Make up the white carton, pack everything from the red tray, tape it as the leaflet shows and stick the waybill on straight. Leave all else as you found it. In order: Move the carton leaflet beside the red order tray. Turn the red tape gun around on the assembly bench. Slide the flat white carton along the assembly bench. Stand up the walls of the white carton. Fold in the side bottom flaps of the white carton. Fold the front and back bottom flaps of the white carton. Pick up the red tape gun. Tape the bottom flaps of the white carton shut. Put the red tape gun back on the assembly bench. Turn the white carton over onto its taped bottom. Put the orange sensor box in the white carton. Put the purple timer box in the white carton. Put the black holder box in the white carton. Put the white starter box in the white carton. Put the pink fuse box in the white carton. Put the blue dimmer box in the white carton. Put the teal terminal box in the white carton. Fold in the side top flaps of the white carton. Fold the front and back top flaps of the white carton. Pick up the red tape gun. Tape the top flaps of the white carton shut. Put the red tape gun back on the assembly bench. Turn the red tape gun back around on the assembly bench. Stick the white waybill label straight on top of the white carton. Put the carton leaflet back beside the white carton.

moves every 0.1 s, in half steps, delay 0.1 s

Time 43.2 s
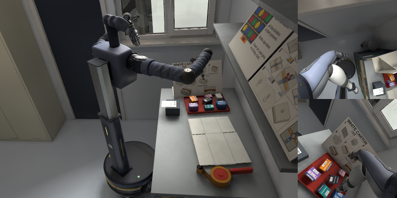C535 R581708601506600493476508597096t515488623i521606624m504607625r488607622l472604602e540656516 L463669720543562435519423439096t515512623i521394624m504394625r487393622l472396602e380663726

R498540435511498509500e470490466 L459538517504444529500e453454492
R501514476 L463540517507450527500e461458493
L474530513506468519500e478480497
L491508507503488506500e492490499
L500502502
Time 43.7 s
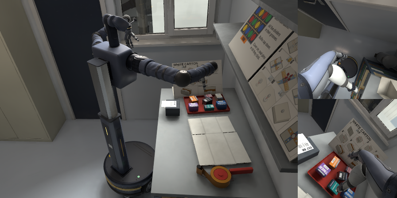C535 R580715590500600500475500597096t515488623i521606624m504607625r488607622l472604602e536654511 L455678724551575457557433452096t515512623i521394624m504394625r487393622l472396602e371655725

hold
hold
hold
hold
hold
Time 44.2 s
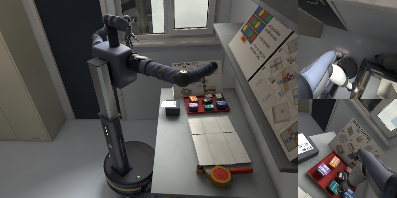C535 R580715590500600500475500597096t515488623i521606624m504607625r488607622l472604602e536654512 L455677724551575457557433452096t515512623i521394624m504394625r487393622l472396602e372655725

hold
hold
hold
B499500502
B496500507
B492500515
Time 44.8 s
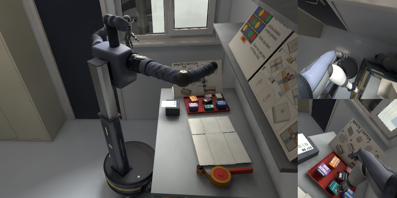C535 R580715591500600500473500596096t515488623i521606624m504607625r488607622l472604602e536654512 L453678724551575458558433453096t515512623i521394624m504394625r487393622l472396602e370655724

B487500524
R496498499 B482499533
L494500497 B478499541
L494500499 B474499547
R498498500 B470499553
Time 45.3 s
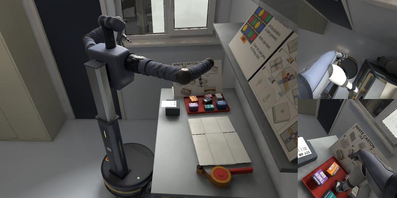C535 R572715605500600500460500592096t515488623i521606624m504607625r488607622l472604602e539654519 L427678719557575465564433461096t515512623i521394624m504394625r487393622l472396602e348655708

L498498498 B466498561
R498498500 B463498568
L496498498 B461497572
B458497575
B456497578
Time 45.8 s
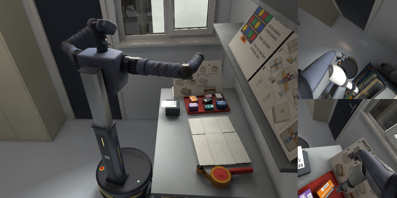C535 R551714627501600500438500578096t515488623i521606624m504607625r488607622l472604602e543654535 L382678699564574481572433479096t515512623i521394624m504394625r487393622l472396602e309655669

B455497580
L501498496 B454496584
B453496585
R500500500 B453496584
B454496582
